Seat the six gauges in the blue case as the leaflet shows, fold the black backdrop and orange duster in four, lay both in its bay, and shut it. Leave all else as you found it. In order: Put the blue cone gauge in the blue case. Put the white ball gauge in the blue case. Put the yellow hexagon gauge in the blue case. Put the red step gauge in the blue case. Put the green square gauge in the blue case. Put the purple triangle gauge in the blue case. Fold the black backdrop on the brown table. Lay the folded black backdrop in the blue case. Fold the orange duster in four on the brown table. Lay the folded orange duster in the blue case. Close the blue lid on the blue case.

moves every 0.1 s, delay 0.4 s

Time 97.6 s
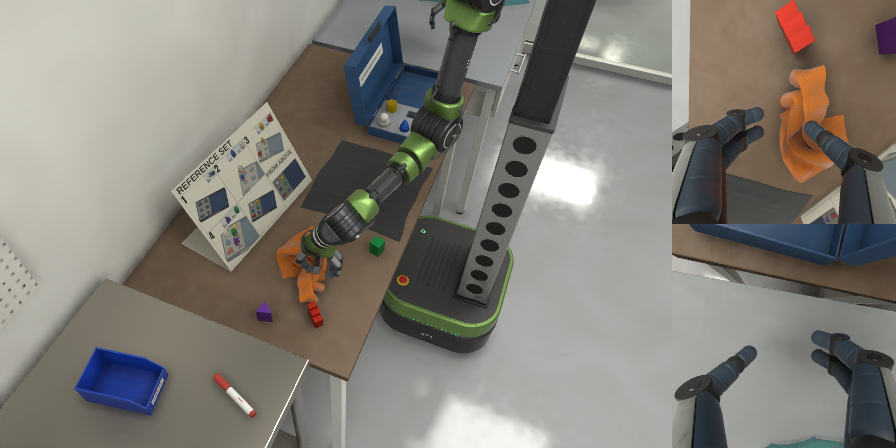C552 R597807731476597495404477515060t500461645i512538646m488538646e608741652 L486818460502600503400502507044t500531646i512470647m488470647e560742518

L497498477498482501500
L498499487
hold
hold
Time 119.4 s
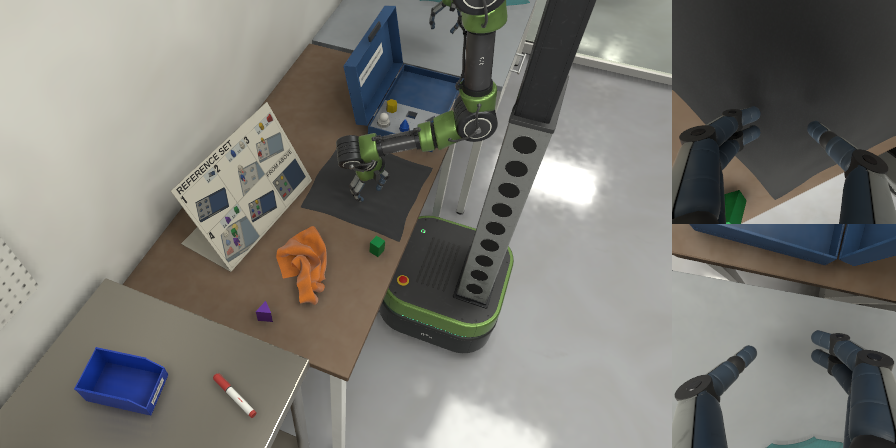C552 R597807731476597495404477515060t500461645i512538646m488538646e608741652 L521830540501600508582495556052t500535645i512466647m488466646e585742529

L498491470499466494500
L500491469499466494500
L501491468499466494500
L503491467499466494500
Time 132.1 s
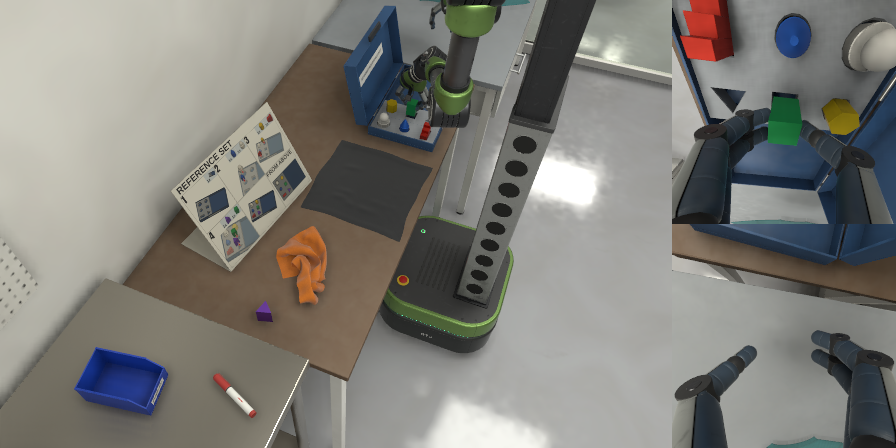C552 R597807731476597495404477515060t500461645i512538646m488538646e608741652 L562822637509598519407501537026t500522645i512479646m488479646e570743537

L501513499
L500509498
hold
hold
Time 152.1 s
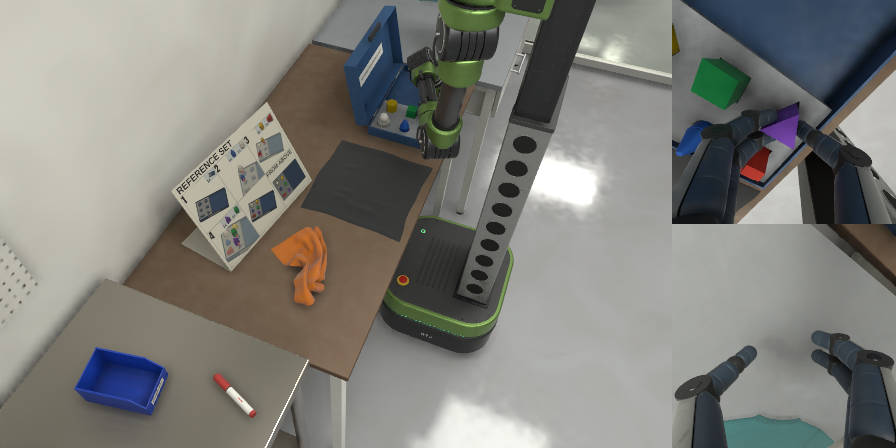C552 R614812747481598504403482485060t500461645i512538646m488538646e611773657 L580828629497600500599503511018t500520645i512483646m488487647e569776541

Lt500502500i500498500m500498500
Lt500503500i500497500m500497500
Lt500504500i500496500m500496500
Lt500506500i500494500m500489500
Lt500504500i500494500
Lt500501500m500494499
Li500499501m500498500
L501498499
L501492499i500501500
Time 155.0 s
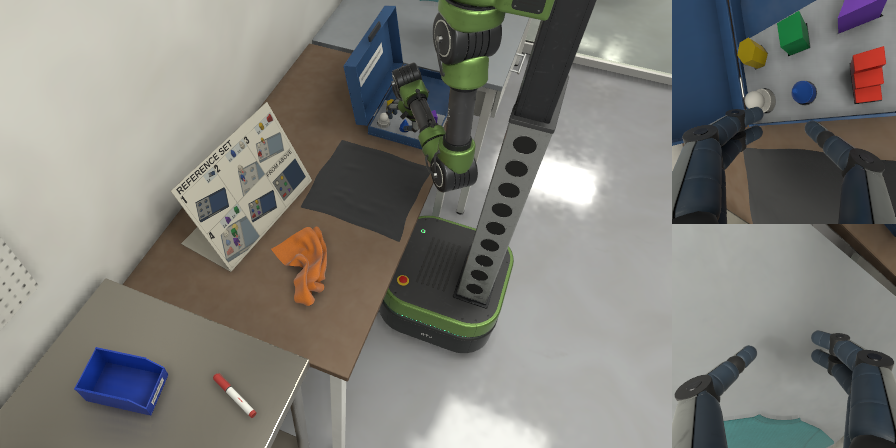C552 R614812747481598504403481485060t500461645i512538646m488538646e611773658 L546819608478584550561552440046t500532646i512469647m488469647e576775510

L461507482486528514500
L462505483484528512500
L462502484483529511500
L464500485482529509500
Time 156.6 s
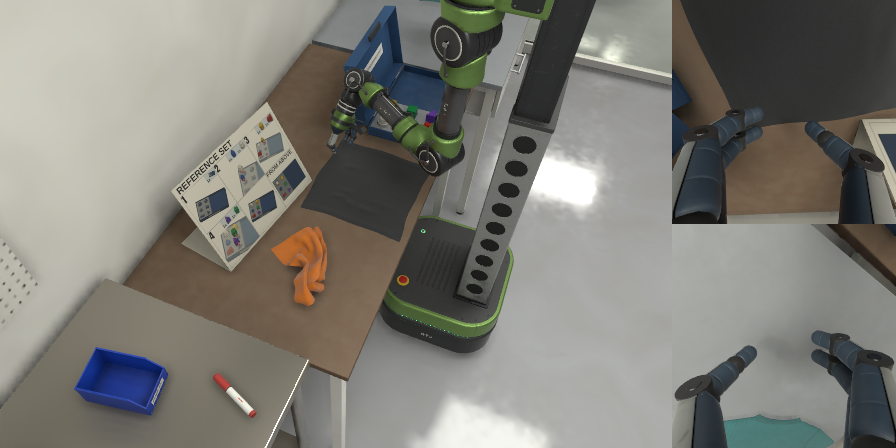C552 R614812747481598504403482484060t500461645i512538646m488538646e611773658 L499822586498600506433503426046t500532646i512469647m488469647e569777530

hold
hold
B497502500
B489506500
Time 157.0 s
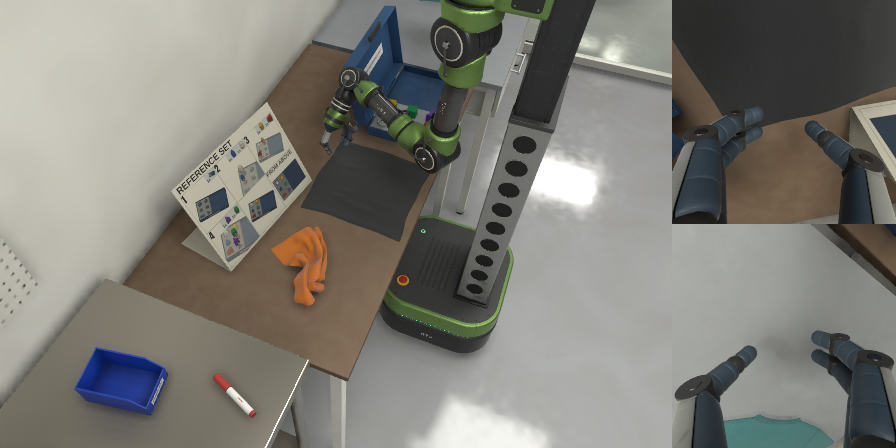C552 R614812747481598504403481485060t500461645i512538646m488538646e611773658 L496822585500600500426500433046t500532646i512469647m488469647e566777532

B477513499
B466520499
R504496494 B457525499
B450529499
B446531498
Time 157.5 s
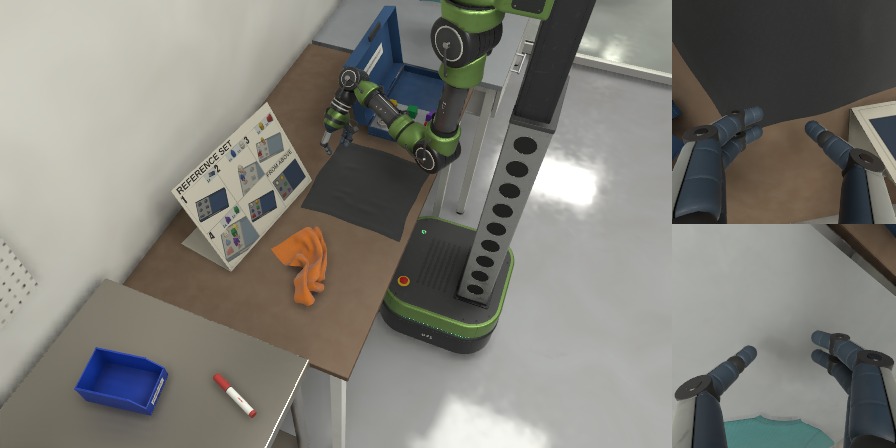C552 R616813745481598503403482485060t500461645i512538646m488538646e614773653 L498822583500600499426500433046t500532646i512469647m488469647e570777528

B446531498
B449529499
B455526499
B463522499
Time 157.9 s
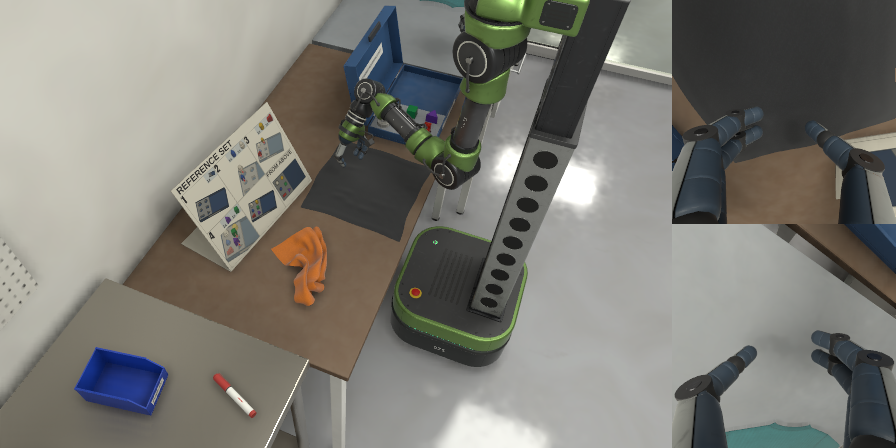C552 R631812726481598504403481485060t500461645i512538646m488538646e629773634 L512822565500600500426500433046t500532646i512469647m488469647e584777509

B473516499
B485509500
hold
hold
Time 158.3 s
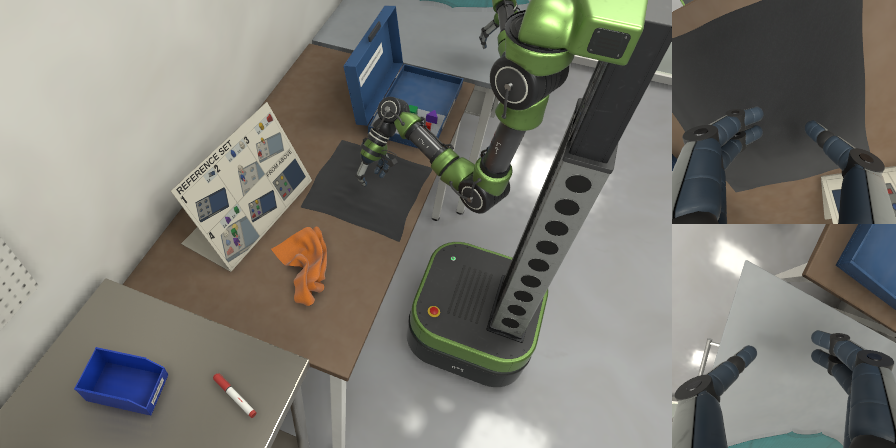C552 R646812707481598504403481485060t500461645i512538646m488538646e643773616 L527821546499600500425500433046t500532646i512469647m488469647e597777492

hold
hold
hold
hold
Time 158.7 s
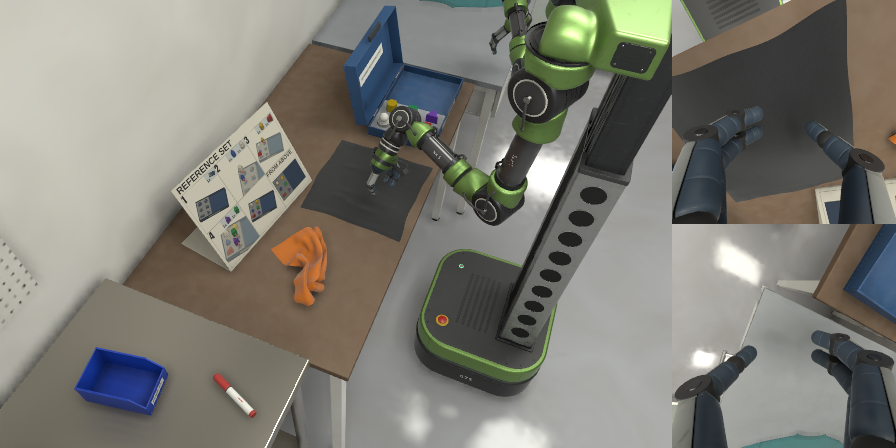C552 R650812701481598504403481485060t500461645i512538646m488538646e646773613 L531821541499600500425500433046t500532646i512469647m488469647e600777488

R494499492501496500500t500505500i500495500m500495500 L497499495500503500500
R485501487501491499500 L491500494500508500500
R473503477502484498500i500495500m500495500 L483500490500514499500
R463503468504478497500i500499500m500499500 L478500484500519499500
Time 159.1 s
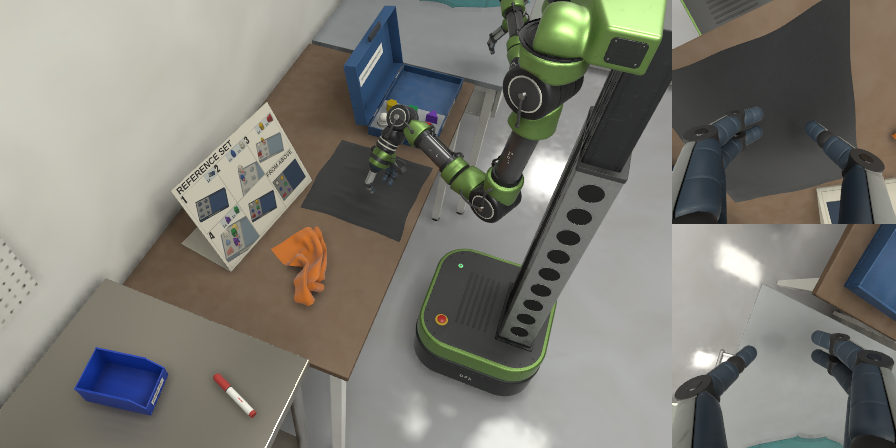C552 R649812702481598504403482485060t500461645i512538646m488538646e646773613 L530822541500600500425500433046t500532646i512469647m488469647e600777488

R454503458505472496500t500509499i500493499m500493499 L472500479501524499500
R449503452505468496500t500502500i500498500m500498500 L469501476501528499500
R446502449505466496500t500509499i500492499m500492499 L468501476501530500500
R445502449504465497500t500498501i500501501m500501501 L468502478501530501500
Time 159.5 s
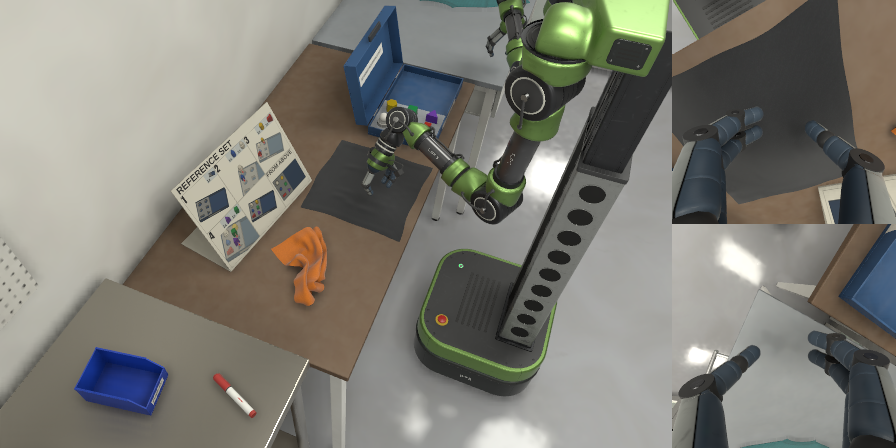C552 R645813698481598503404483476051t500465645i512534646m488534646e645774608 L528822540500600500420500440046t500532646i512469647m488469647e600777488

R445501449504465497500 L471502481501528502500
R446500449503465498500 L475502483500525502500
R446500448503465498500 L481502487500520502500
R447499448503465499500 L486501490500514502500
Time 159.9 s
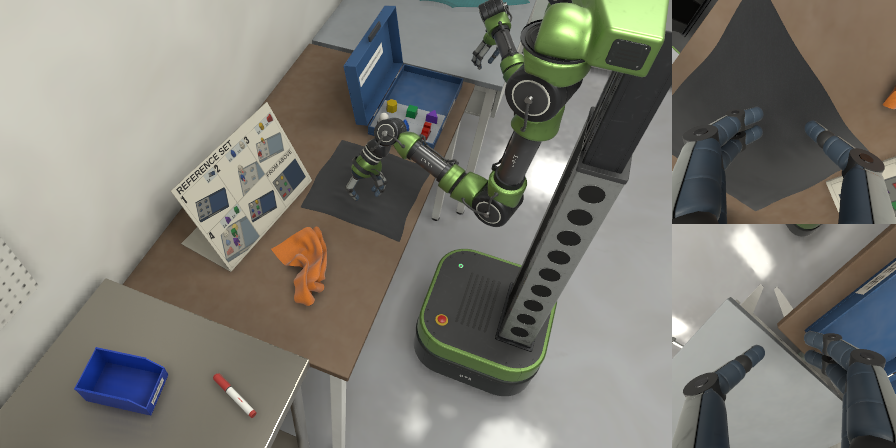C552 R626814681486599503421491439039t500472644i512528646m488528646e646777586 L516822532502600500404502472046t500532646i512469647m488469647e601777486

R447499449503465499500 L493500494500508502500
R447498449502465499500
R447498450502464499500 L500500499
R447498450501464499500
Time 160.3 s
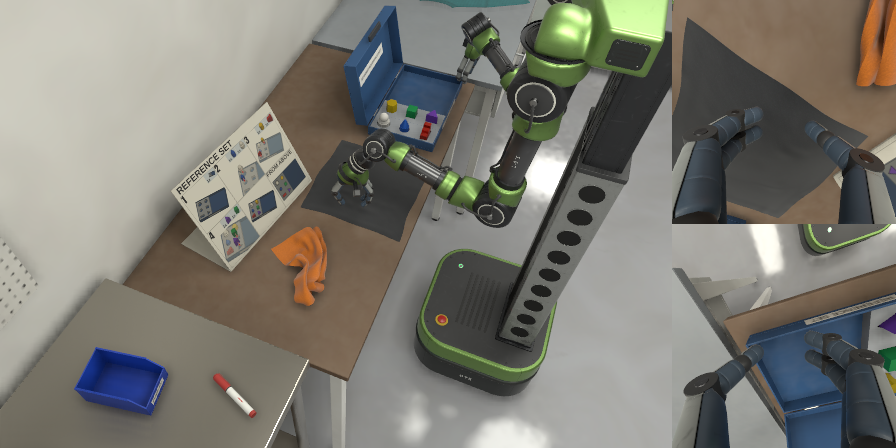C552 R609814665489599502448496414045t500469645i512530647m488530647e651777578 L508823527501600500400501498046t500532646i512469647m488469647e600777486

R446498450501464499500
R446499448501465499500
R445500447501465499500
R445502447501465498500
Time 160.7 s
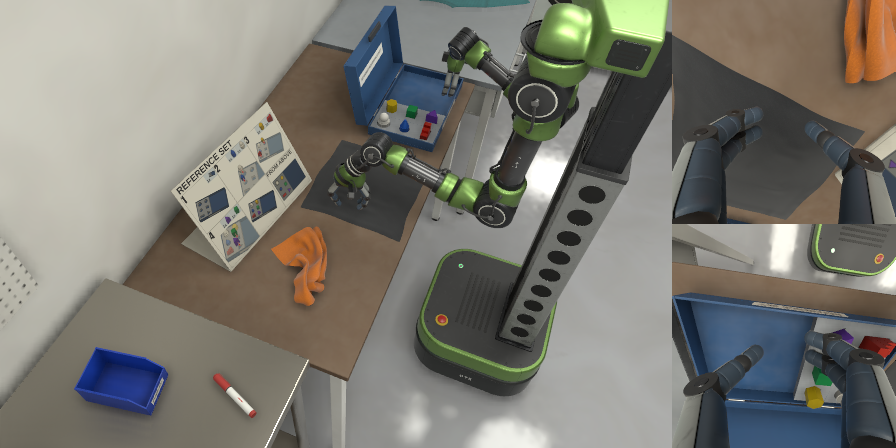C552 R589814645492600502494501400045t500468645i512531647m488531647e660776576 L506823525500600500400500505046t500532646i512469647m488469647e600777486

R445504446501465498500
R446507445501464498500
R447511444500464498500
R448515444500465498500
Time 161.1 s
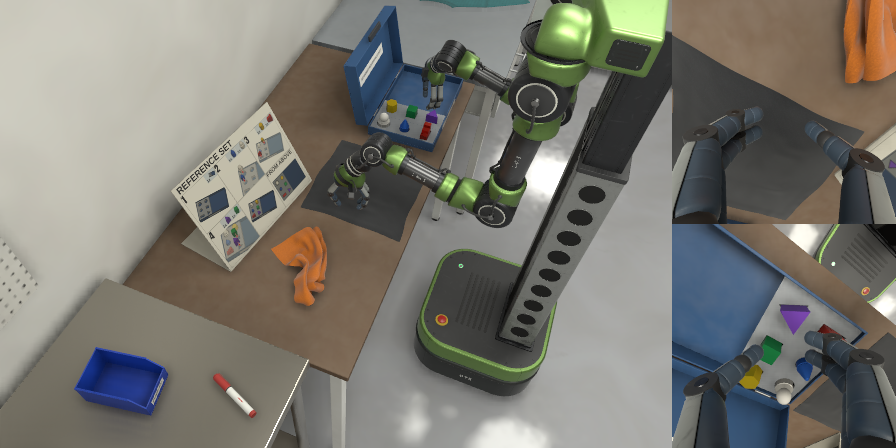C552 R572813630494600501531503405045t500468645i512531647m488531647e659776580 L506823525499600500400499505046t500532646i512469647m488469647e600777486

R452517448500468498500
R459517453499472498500
R468514464499478499500 L501499500
R478510474499484500500
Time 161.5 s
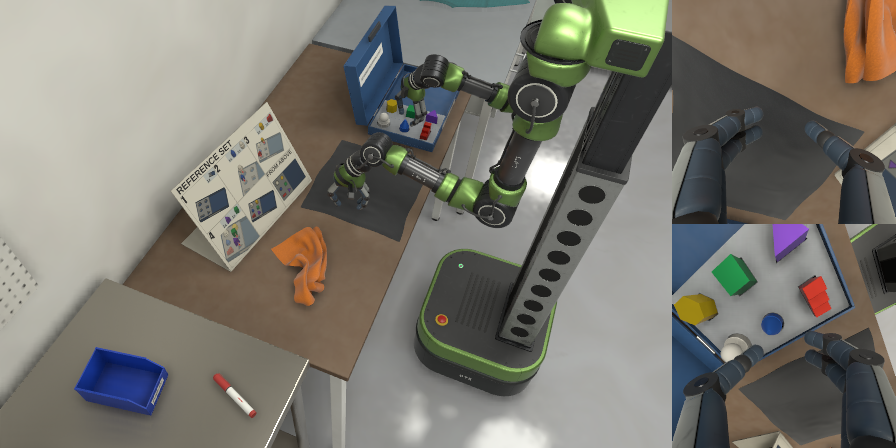C552 R552816609497600501571502430045t500468645i512531647m488531647e648777585 L506823525499600500400499505046t500532646i512469647m488469647e600777486

R487505486499491500500
hold
hold
hold
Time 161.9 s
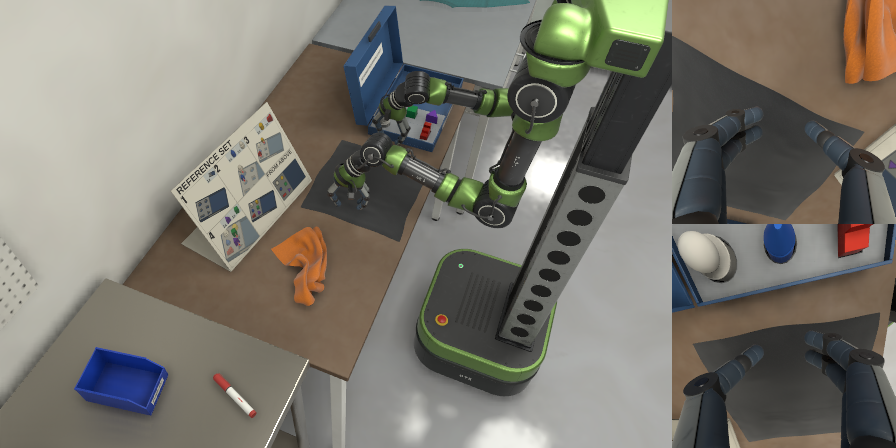C552 R538822593500600501590500456045t500468645i512531647m488531647e639777586 L506823525500600500400500505046t500532646i512469647m488469647e600777485

hold
hold
hold
R501500501 L501499501
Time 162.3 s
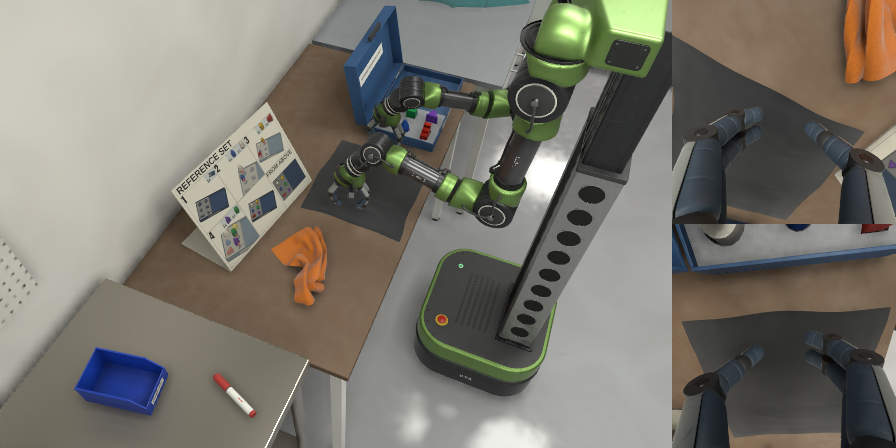C552 R536823591500600500592500461045t500468645i512531647m488531647e638777585 L506823525500600500400500505046t500532646i512469647m488469647e600777485

hold
R501500501
L501500501
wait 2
R501506501 L502506501
R501513502 L502513502
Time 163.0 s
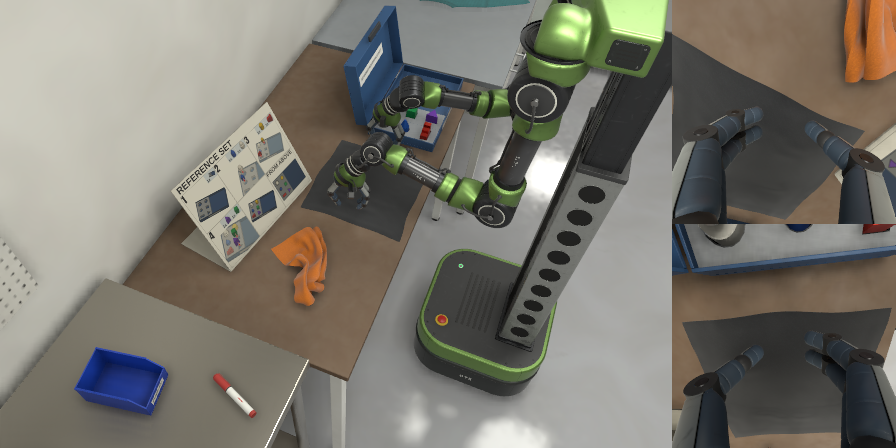C552 R536823591500600500592500461045t500468645i512531647m488531647e638777585 L506823526500600500400500505046t500532646i512469647m488469647e600777486

R502521502 L502521502
R502525502 L501525503501501500500
R502525502 L501525502
R501522501 L501522502
R501519501 L501519501500500500500
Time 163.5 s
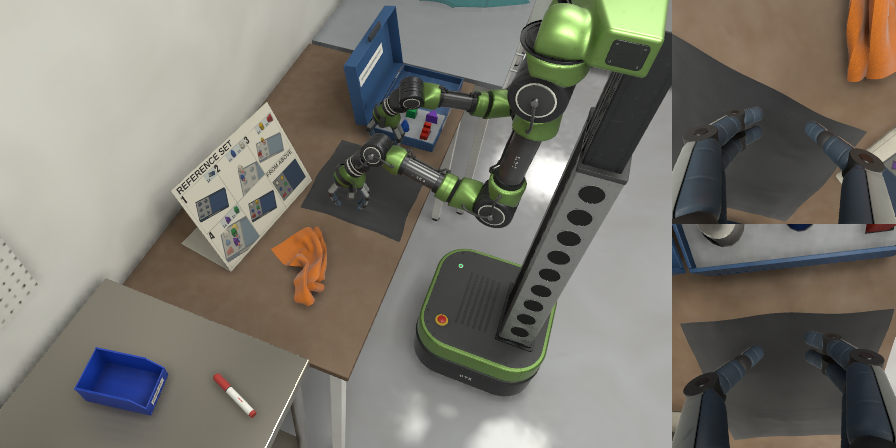C552 R536826592500600500592500461045t500468645i512531647m488531647e638777586 L506826526500600500400500505046t500532646i512469647m488469647e600777486

R501516500 L501516500
R501511500 L501511500
hold
hold
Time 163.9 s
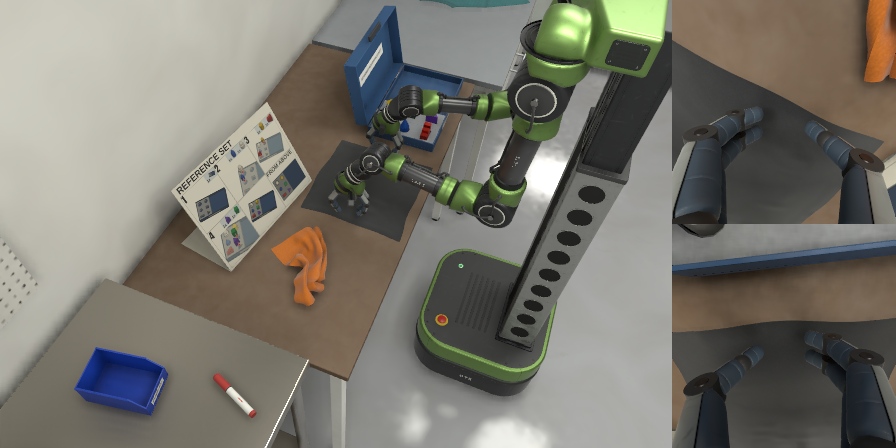C552 R536835592500600500592500461045t500468645i512531647m488531647e638777586 L506835527500600501400500506046t500532646i512469647m488469647e600777486

Rt500504500i500495500m500495500 Lt500495500i500504500m500504500
Rt500505500m500494500 Li500505500m500505500
Rt500505500i500495500 Lt500495500m500505500
Rt500505500i500495500m500494500 Lt500495500i500505500m500505500
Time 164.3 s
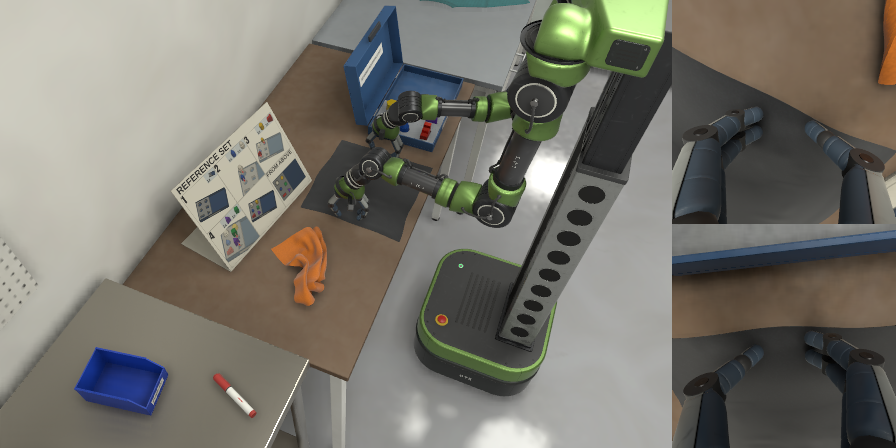C552 R536838592500600500592500461045t500468645i512531647m488531647e638777586 L506838527500600500400500506046t500532646i512469646m488469647e600777486

Rt500505500i500495500m500494500 Lt500495500i500505500m500505500
Rt500505500i500495500m500494500 Lt500495500m500505500
Rt500505500i500495500m500494500 Lt500494500i500504500m500505500
Rt500505500i500495500m500494500 Lt500494500i500504500m500505500
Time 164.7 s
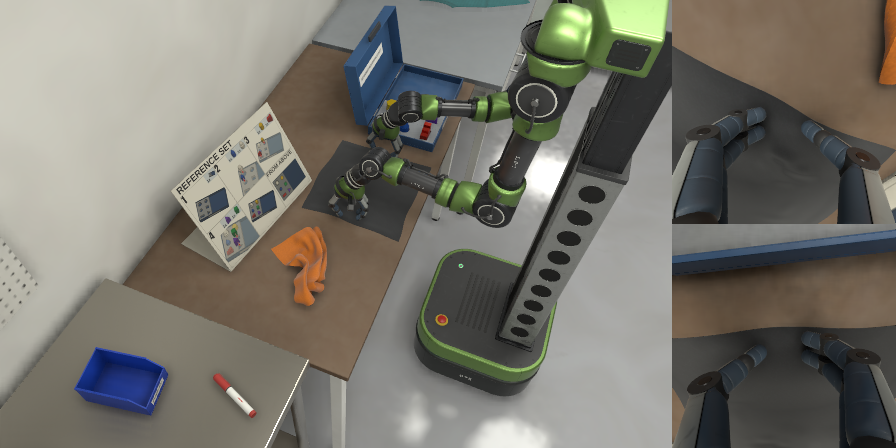C552 R536838592500600500592500461036t500473645i512526647m488526647e638777586 L506838527500600500400500506037t500527646i512473646m488473647e600777486

Rt500505500i500495500m500494500 Lt500494500i500504500m500505500
Rt500505500i500495500m500494500 Lt500494500i500504500m500505500
Rt500505500i500495500m500494500 Lt500494500i500504500m500505500
Rt500505500i500495500m500494500 Lt500494500i500504500m500505500
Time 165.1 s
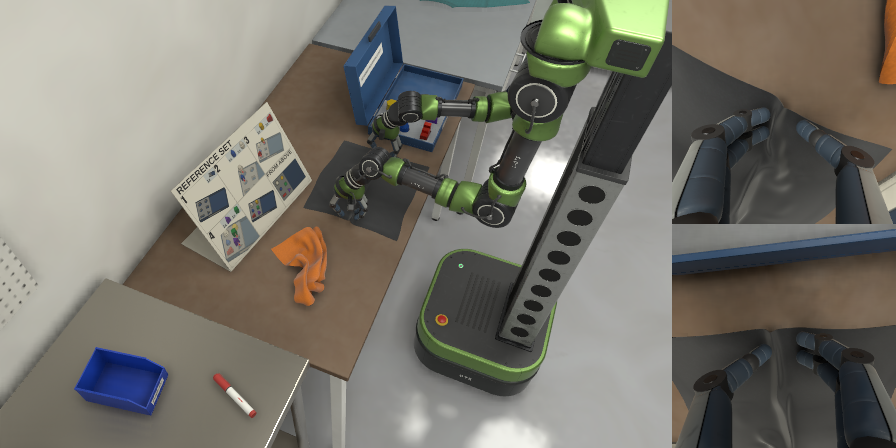C552 R536838592500600500592500461023t500479645i512520646m488519647e638777586 L506838527500600500400500505026t500521646i512478646m488478647e600777486

Rt500505500i500496500m500494500 Lt500494500i500504500m500505500
Rt500505500i500495500m500494500 Lt500494500i500504500m500505500
Rt500506499i500495500m500494499 Lt500494500i500504501m500505500
Rt500506499i500495500m500493499 Lt500494500i500504501m500506500
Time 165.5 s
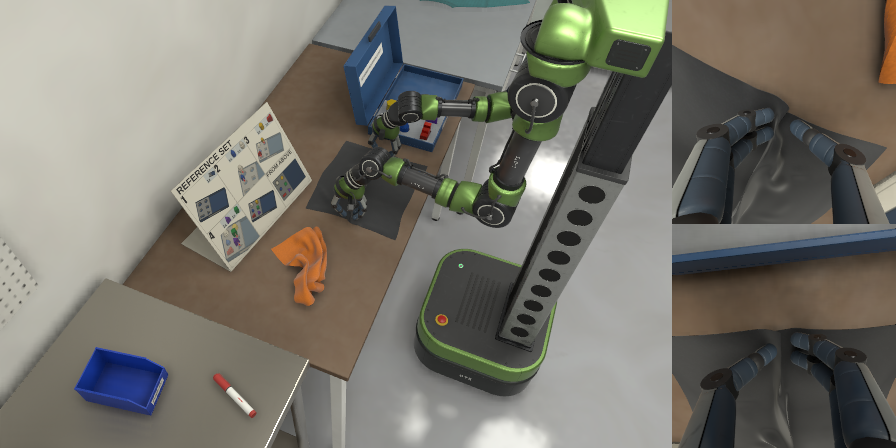C552 R536838592500600500592500461012t500485646i512514646m488513647e638777586 L506838527500600501400500505014t500514646i512482646m488483647e600777486

Rt500506500i500495500m500494500 Lt500494500i500505500m500506500
Rt500501500i500494500m500494500 Lt500495500i500506500m500506500
Rt500501499i500493499m500494499 Lt500495499i500506499m500507499
Rt500504498i500497499m500496498 Lt500497499i500507499m500503499
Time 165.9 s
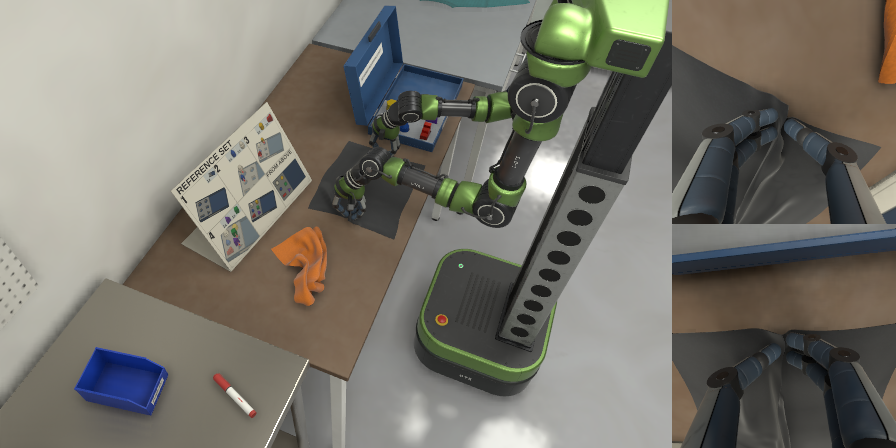C552 R536838592500600500592500461003t500489646i512510647m488507647e638777586 L506838527500600501400500505003t500507646i512486647m488487647e600777486

Rt500513495i500492496m500491496 Lt500495498i500504499m500505498
Rt500521490i500487493m500486492 Lt500487494i500509496m500511496
Rt500526486i500483491m500481490 Lt500480489i500515493m500517493
Rt500524487 Lt500475485i500519491m500521490
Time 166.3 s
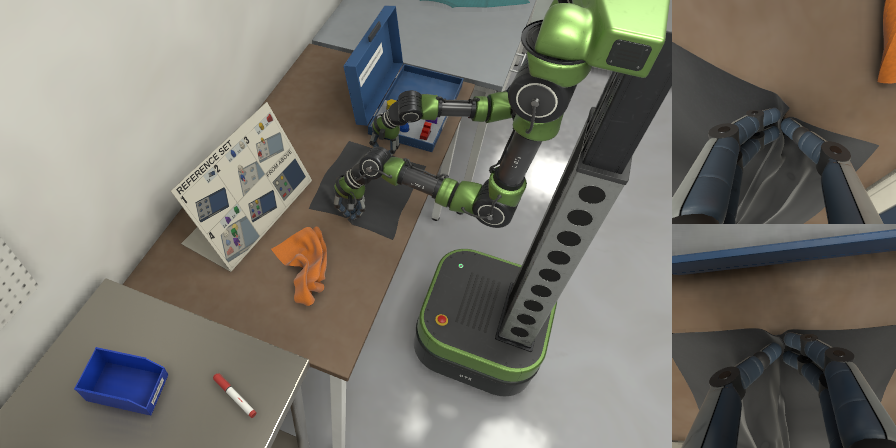C552 R536838592500600500592500461001t500488647i512508648m488504648e638777586 L506838527500600501400500505000t500506647i512488648m488489648e600777486

hold
hold
hold
R501495500 L502495498
R501487500 L502488498
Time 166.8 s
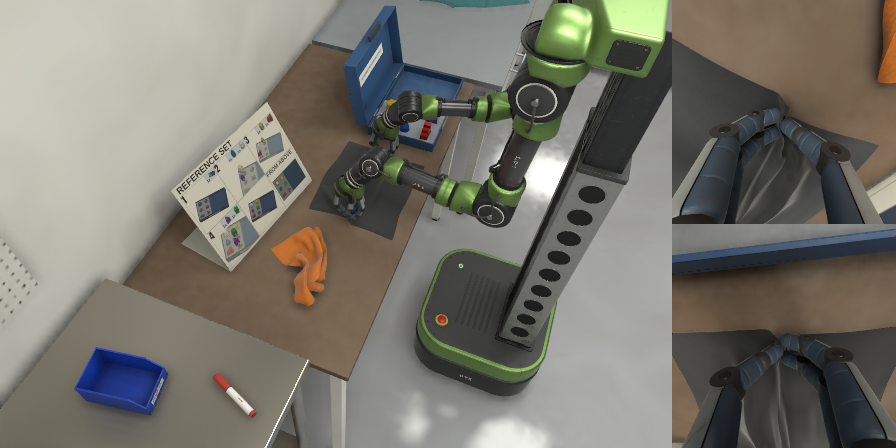C552 R536838592500600500592500461000t500490646i512505646m488503647e638777586 L506838527500600501400500505000t500505647i512488647m488489648e600777486

R501477500 L501478499
R502471500 L501471499
R502472500 L501472499
R501477500 L501477499
R500486500 L501486500
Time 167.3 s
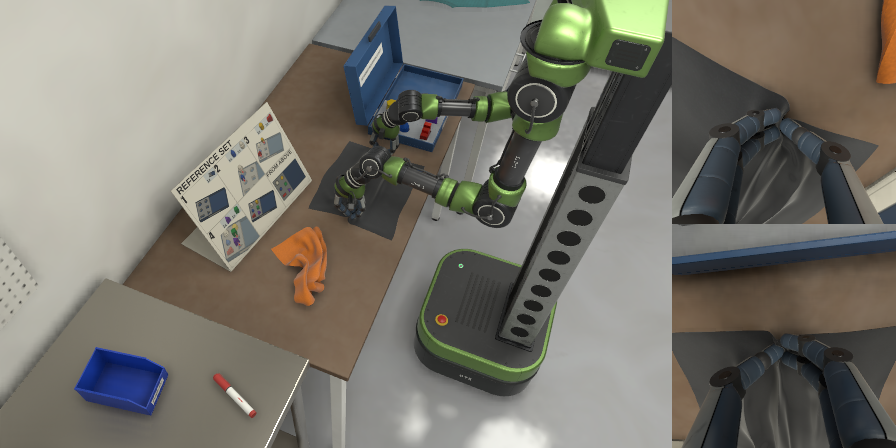C552 R536836592500600500592500461000t500491646i512505646m488504647e638777586 L506836527500600500400500505000t500504647i512488647m488489648e600777486

R500493500
hold
hold
hold
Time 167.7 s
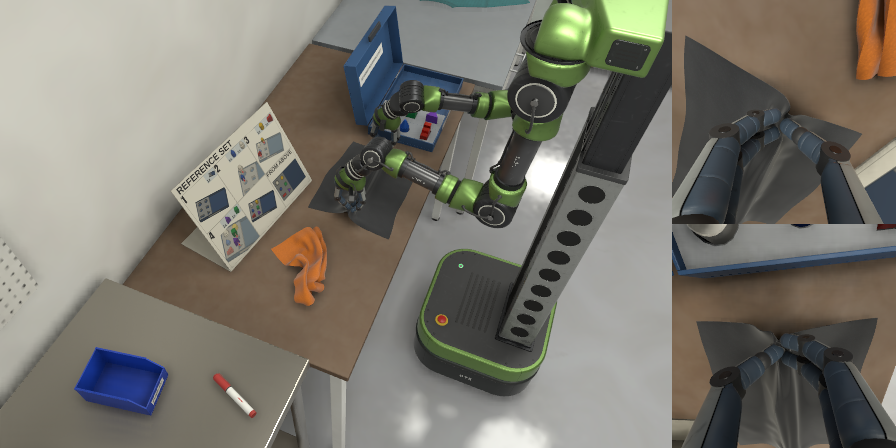C552 R536827592500600500592500461000t500491646i512505646m488504647e638777586 L506827527500600501400500505000t500504647i512488647m488489648e600777486

R497493502 L497492501
R492485504 L491484504
R483472507 L483472507
R477462510 L477462511
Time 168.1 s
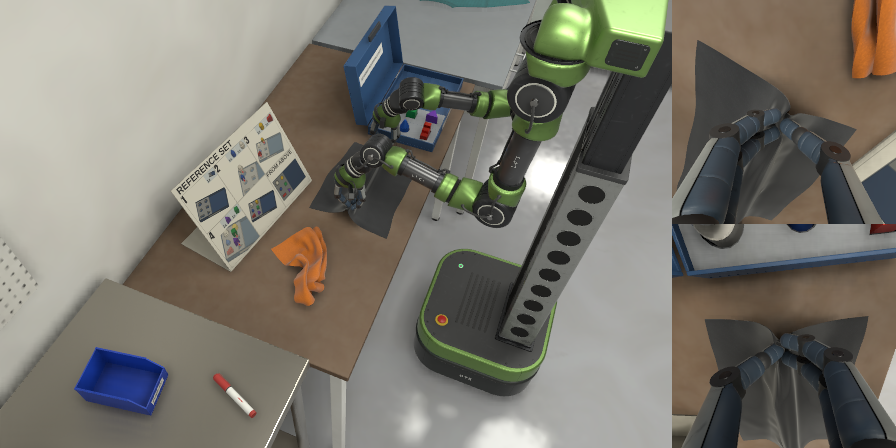C552 R536826592500600500592500461000t500491646i512505646m488504647e638777586 L506826527500600500400500505000t500504647i512488647m488489648e600777486

R470452512 L471453513
R467447514 L468447515
R465444514 L466444516
R469447513 L469447515
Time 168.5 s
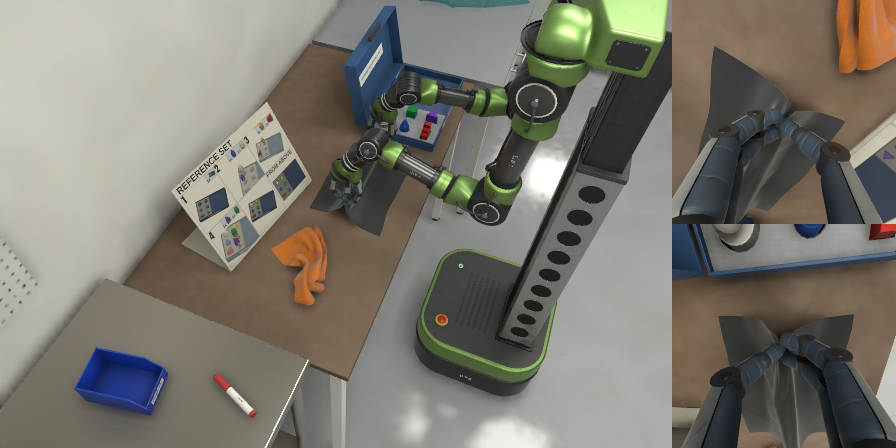C552 R531818594500600500592500461000t500491646i512505646m488504647e632776586 L501818529500600500400500505000t500504647i512488647m488489648e594776489

R487468505 L487468507
R508494496 L509494497
R528519487 L528519488
R537532484 L538531484
